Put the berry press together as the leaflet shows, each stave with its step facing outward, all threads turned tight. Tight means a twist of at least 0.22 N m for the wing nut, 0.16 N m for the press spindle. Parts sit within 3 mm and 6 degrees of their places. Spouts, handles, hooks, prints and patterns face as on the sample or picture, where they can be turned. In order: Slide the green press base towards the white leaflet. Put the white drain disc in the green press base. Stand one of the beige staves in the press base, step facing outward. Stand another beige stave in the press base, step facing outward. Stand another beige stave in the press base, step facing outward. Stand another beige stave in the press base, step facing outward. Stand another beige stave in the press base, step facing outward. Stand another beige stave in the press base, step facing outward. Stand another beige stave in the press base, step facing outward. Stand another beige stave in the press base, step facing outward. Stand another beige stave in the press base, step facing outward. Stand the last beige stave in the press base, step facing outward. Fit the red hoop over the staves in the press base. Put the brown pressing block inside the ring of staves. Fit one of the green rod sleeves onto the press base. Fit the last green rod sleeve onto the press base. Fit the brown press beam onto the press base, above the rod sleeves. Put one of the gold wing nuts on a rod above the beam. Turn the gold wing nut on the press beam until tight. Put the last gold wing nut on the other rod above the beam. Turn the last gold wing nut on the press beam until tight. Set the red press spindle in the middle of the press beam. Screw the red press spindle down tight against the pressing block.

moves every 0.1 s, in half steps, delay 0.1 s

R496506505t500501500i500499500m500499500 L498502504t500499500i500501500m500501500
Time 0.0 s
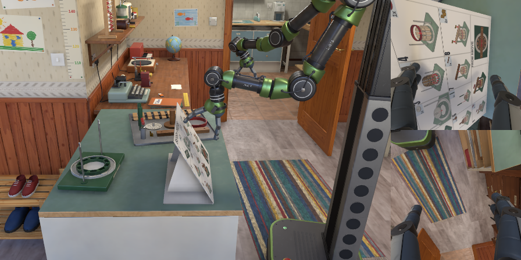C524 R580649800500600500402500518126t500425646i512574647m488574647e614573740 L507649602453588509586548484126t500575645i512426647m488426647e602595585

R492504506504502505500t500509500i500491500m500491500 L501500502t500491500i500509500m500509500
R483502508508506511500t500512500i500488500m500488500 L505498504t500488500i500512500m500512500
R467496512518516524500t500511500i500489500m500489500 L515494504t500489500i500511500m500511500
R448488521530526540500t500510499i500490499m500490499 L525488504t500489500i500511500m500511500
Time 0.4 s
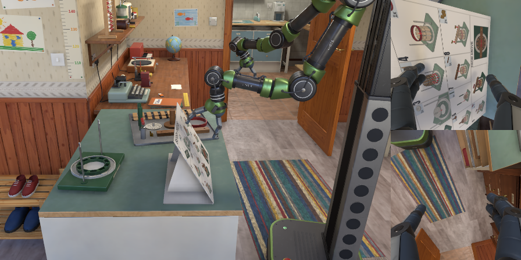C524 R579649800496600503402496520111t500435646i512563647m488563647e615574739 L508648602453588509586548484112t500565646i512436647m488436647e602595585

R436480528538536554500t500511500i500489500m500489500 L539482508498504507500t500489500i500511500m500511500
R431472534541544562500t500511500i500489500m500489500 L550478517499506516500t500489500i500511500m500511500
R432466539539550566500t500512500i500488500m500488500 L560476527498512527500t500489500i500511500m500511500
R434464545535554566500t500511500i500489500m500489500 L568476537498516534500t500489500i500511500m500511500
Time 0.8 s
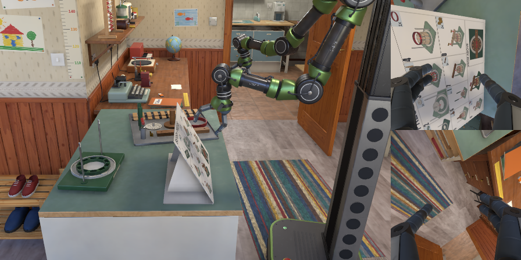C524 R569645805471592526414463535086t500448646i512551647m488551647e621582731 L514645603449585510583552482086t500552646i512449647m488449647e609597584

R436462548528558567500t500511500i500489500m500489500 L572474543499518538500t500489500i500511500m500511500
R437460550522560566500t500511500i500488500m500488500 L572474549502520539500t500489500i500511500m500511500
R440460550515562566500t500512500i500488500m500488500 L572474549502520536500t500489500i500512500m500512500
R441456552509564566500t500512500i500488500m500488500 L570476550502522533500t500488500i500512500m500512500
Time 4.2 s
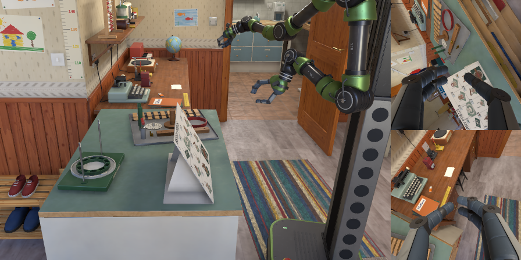C524 R544602850460572557589515543006t500488645i512511646m488511646e621566751 L571625643426558533535575444030t500524645i512477646m488477646e644600562

hold
B500498503
B500496509
B499492517
B499489523
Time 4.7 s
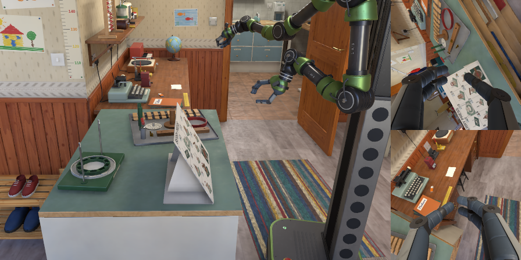C524 R539602848458572556588515545006t500488645i512511646m488511646e618566752 L571625642425558531536575445030t500524645i512477646m488477646e646600563

B499485529
B499482536
B499479542
B500476549
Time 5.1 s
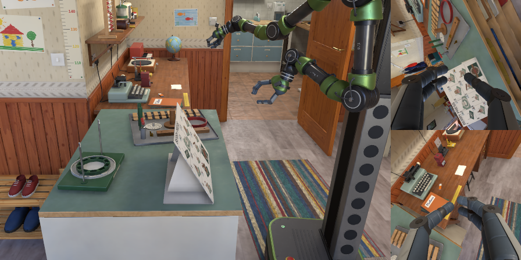C524 R519602841453572552583515554006t500488645i512511646m488511646e608566754 L571625639422559523542575449030t500524645i512477646m488477646e654600569

B500473555
L506500515 B500471559
B499469563
R502504513498500501500 B499467568
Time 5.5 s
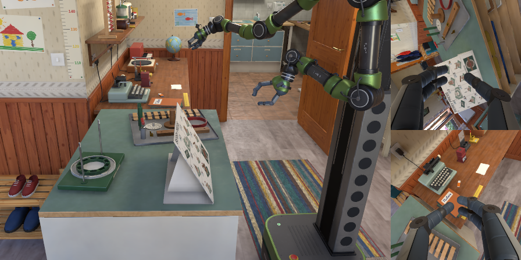C524 R486602825445572543572515567006t500488645i512511646m488511646e590565755 L573625635419558509550575457030t500524645i512477646m488477646e665600580

R495504504 B499466572
B500464576
R492506499 B500463579
B500461582
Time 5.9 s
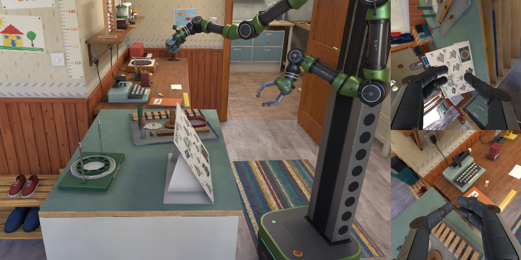C524 R450602795437572529556516582006t500488645i512511646m488511646e566565750 L576625629419559492558575469030t500524645i512477646m488477646e679600596

B500460584
B500458585
B500458586
B500458587
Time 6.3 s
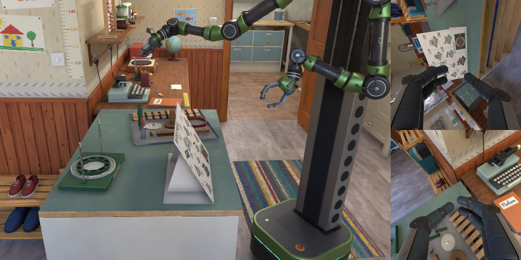C524 R418602754432572513534516593006t500488645i512511646m488511646e541565739 L581625625424558472564575484030t500524645i512477646m488477646e689600618

B500457588
B499456589
R517488502 B499458586
B500461583
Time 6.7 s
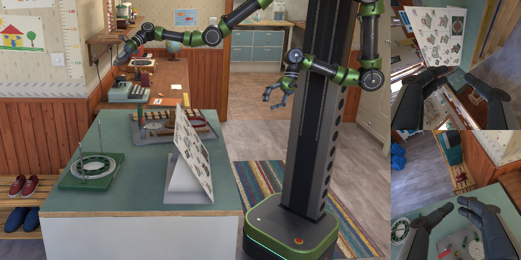C524 R394606710432573497512515598006t500488645i512511646m488511646e526568726 L583626621433559455567575499030t500524645i512477646m488477646e695599636

B500462581
B500463579
B500464576
B500465572
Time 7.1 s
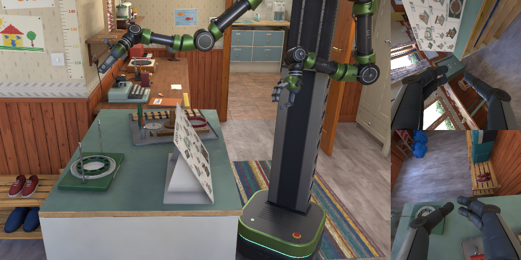C524 R388602655434572479486516598006t500488645i512511646m488511646e509571702 L594625619446558439564575516030t500524645i512477646m488477646e698598665

R497502502 B500466568
B500468564
B500471559
B499474553
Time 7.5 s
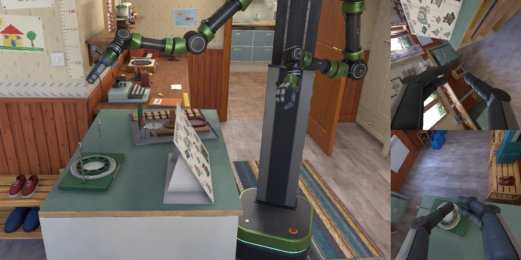C524 R388603620439572468469516594006t500488645i512511646m488511646e501571688 L597625619458559431560575527030t500524645i512477646m488477646e693599679

B499477548
B497480542
R511498492 B496482536
B497485530
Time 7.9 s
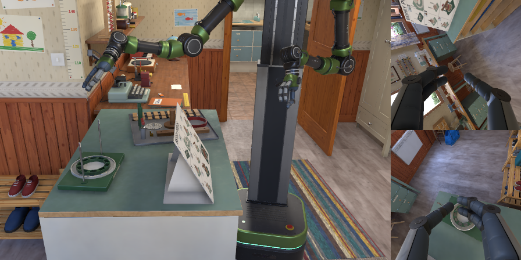C524 R392603594444572459457517589006t500488645i512511646m488511646e497571673 L600624621468558425557575534030t500524645i512477646m488477646e688598693

B500489523
R519496488 B501493516
B502496509
hold
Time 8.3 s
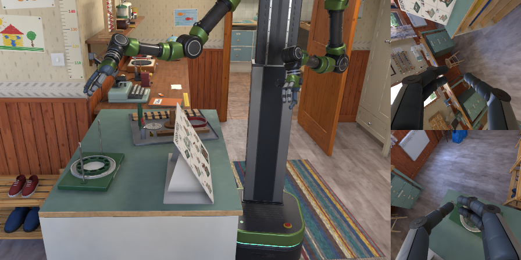C524 R399603578446572457451515586006t500488645i512511646m488511646e497572665 L603625619472559424554575539030t500524645i512477646m488477646e684598702

hold
hold
hold
hold
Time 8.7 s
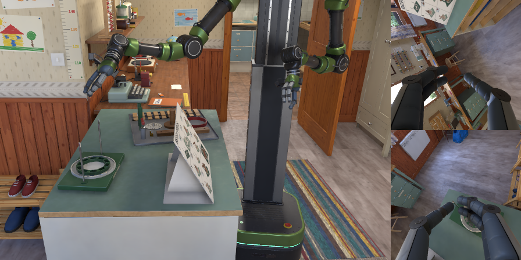C524 R398603579446572456451516586006t500488645i512511646m488511646e497572664 L603625620472559424554575538030t500524645i512477646m488477646e684598701

hold
R507498500
hold
hold
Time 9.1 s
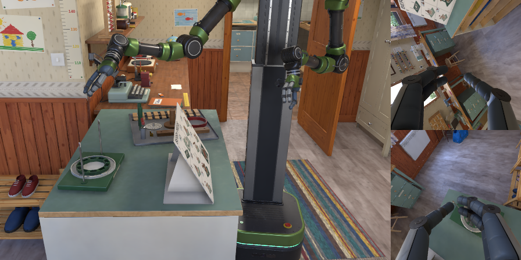C524 R398603578446572456451516586006t500488645i512511646m488511646e497572664 L603625619472559424554575538030t500524645i512477646m488477646e684598702

hold
R504502512498502497500 L504500502
R500506520498504494500
R495516536495506486500
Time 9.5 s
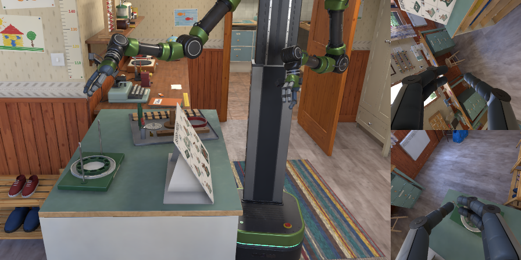C524 R398603580447572456452517586006t500488645i512511646m488511646e497572665 L603625620472559424554575538030t500524645i512477646m488477646e684598701

R489522548494508482500
R490522550494508482500
R493516540495508486500
R499510526
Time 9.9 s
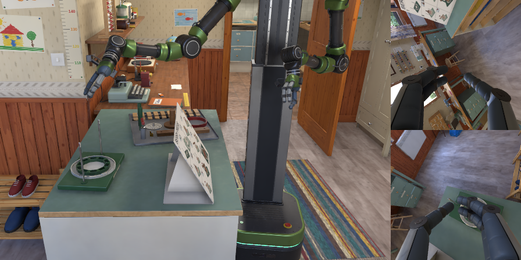C524 R396607587452576456458524588006t500488645i512511646m488511646e495572668 L603624620472559424554575538030t500524645i512477646m488477646e684598701

R502504513499502496500
hold
hold
hold
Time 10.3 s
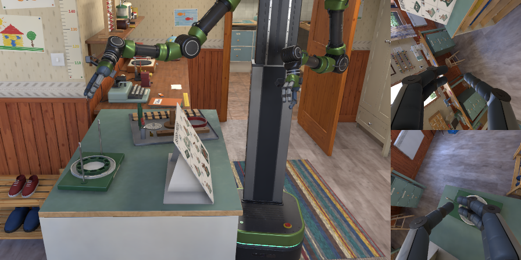C524 R395608588453577456459525588006t500488645i512511646m488511646e495572669 L603624620472559424554575538030t500524645i512477646m488477646e684598702

hold
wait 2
R508496504
R511494504
R512492506
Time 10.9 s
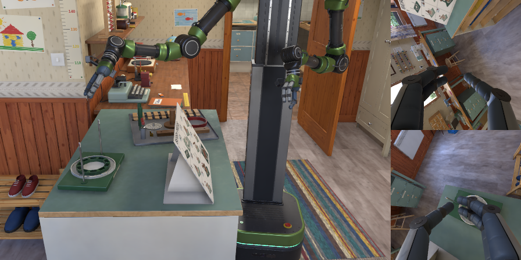C524 R395607588453577456460525588006t500488645i512511646m488511646e495572669 L603624620472559424554575538030t500524645i512477646m488477646e684598701

R512494506
R509496506
hold
hold
L503504500
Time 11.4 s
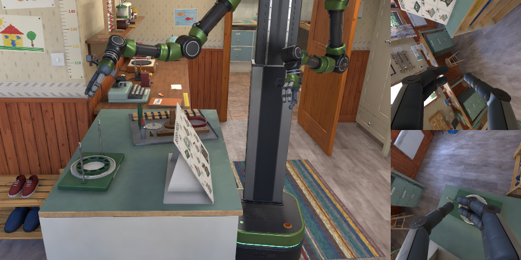C524 R396607589453577456459525588006t500488645i512511646m488511646e495573669 L603624620472559424554575538030t500524645i512477646m488477646e684598701

R507504502 L503508500
R507512502e474488495 L504516502e479520478
R507524502e474500495 L504526502e479534478
R505534504e474512495 L504538502e479548478
R504544502e474520495 L504548499e479556478
